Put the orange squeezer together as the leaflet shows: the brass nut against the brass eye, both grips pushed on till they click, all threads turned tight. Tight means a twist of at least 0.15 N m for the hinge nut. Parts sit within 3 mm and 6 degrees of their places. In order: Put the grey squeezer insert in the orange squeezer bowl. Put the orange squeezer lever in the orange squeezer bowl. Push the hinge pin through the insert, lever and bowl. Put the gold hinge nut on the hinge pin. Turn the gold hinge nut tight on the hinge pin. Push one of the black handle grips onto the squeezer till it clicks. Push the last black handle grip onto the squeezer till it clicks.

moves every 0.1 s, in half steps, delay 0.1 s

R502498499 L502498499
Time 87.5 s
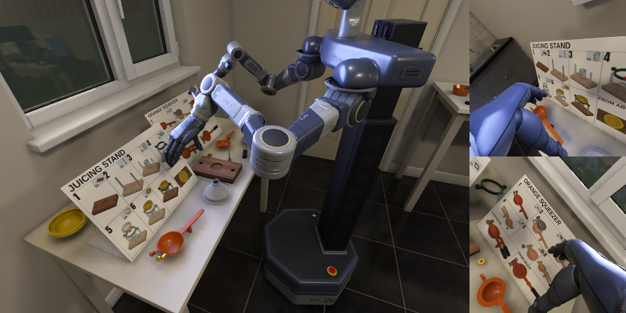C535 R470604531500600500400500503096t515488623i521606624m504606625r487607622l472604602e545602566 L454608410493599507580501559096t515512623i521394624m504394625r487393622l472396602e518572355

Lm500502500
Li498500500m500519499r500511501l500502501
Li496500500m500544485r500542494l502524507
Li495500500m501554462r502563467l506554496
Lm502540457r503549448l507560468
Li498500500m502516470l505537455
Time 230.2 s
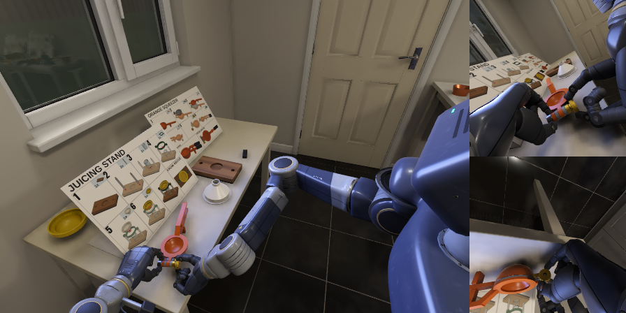C535 R455660342418523552496588453011t515527624i515564625m506543574r490540566l479539559e536617390 L440658344519586548492550414005t516468624i516442625m507455563r490457556l478458551e460623229

R502496504462500503500t501513497i502486496m500500497r500500497l500500498
R502494504429498506500t502518495i503481494l501500497
R505494507416498507500t502518495i503483494m500500497r500500497
R503494507412500508500t502519494i503483494m500500497r500500497l501501498e596562533
R502494506415500509500t503519494m500500497r500500497l500500498
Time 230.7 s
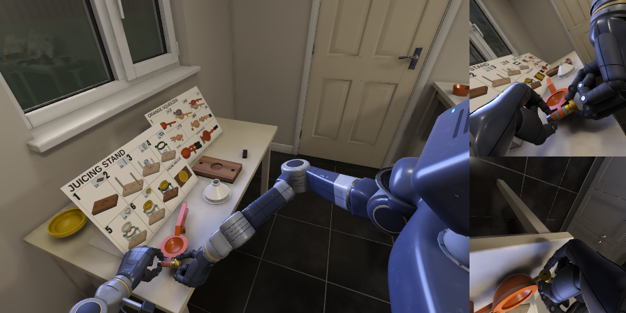C535 R455660343417541537494560420009t514528624i515562625m506544571r490540563l479539557e550626398 L440658344519586548492550414005t516468624i516442625m507455563r490457556l478458551e460623229

R503496507415500509500m500500497r500500497l500500498
R501496508417500509500e577598466
R501496508417500509500m500500497r500501497l500501498e564620430
R501498508415500509500
R501500508415500509500m500500497l500501498
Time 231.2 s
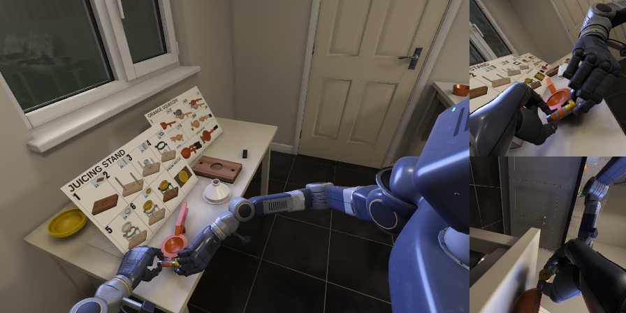C535 R455659343413550499491483402009t514529624i516562625m507544567r490540559l479540554e571649393 L440658344519586548492550414005t516468624i516442625m507455563r490457556l478458551e460623229

R501502508413500510500
R502504506415500509500t503518495i503482494m500501498r499501499l500501498
R502502504444502506500e500526452
R503500501479502502500
R503498501496500500500r500502499
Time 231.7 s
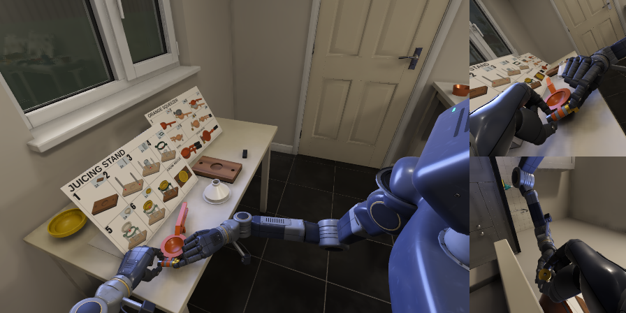C535 R455659344410531469495421439009t515529624i517563626m507545563r490541557l478542551e576667371 L440658344519586548492550414005t516468624i516442625m507455563r490457556l478458551e460623229

hold
Rt502515496i501484495 Lt501472488
Rt501506498i500493498r500499500
Rt500499500i500501500
Rt500498500i501502500
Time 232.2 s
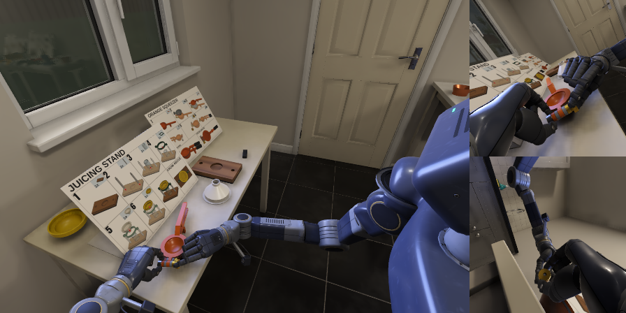C535 R455659344410530468494420440010t515529624i516563626m507545563r490543556l478542551e576667371 L440658344519586548492550414005t515468624i516442625m507455563r490457556l478458551e460623229

Rt500498500i501503500
Rt500497500i500504500
Rt500497500i499504500m500499504r500499502l501498502
Rm500499507r500499506l501498505
Rm500499507r500499505l500499504
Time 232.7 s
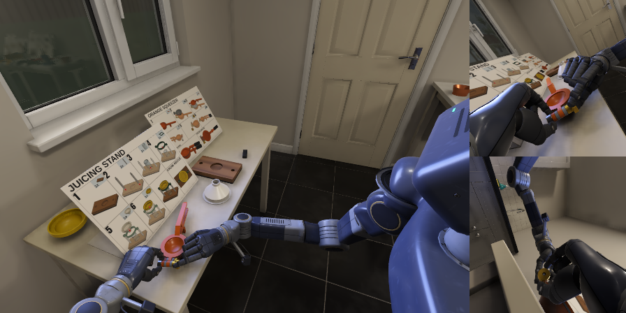C535 R455659344410530468494420440016t515525624i517568626m507544564r490541556l478541551e576667371 L440658344519586548492550414005t515468624i516442625m507455563r490457556l478458551e460623229

Ri499501499m500500506l500499502
R502500499503500501500m500500504r500500502l500500503
R509498496530500498500i499500500r500500502
R517494493565500495500r500500502l500500503
R514494492583500491500m499500501r500500502e501448586
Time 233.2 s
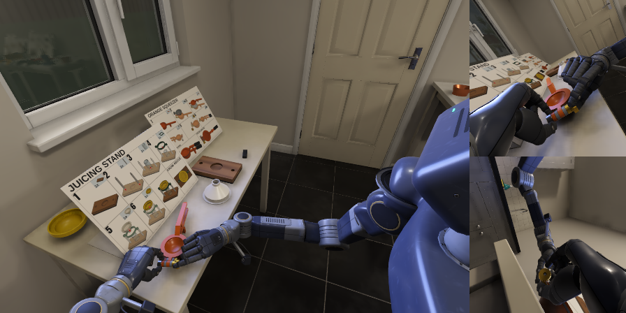C535 R455659344410533471494426433018t515524624i515570625m507543573r490540563l478540557e577666372 L440658344519586548492550414005t515468624i516442625m507455563r490457556l478458551e460623229

R506496493588500492500r500500502e482420607
R501498493588500492500m500500501r500500502l501500501
R502500490585500491500
R501500491586498492500e429396553
R497500493586500492500e415418520
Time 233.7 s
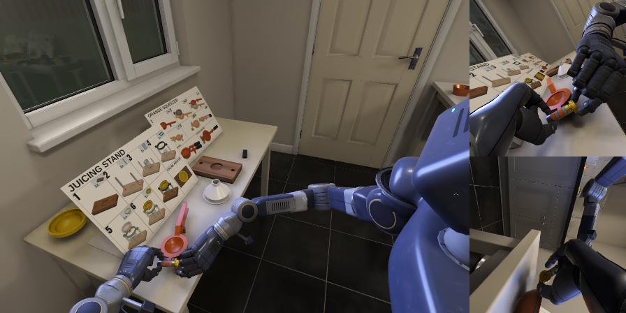C535 R457659343414550507491499400017t515524624i515570626m506543574r490540566l479539559e570644398 L440658344519586548492550414005t515468624i516442625m507455563r490457556l478458551e460623229

R493500494586502492500
R490502498588502492500
R494502496588500492500
R498504496584500493500
R501502497557502496500
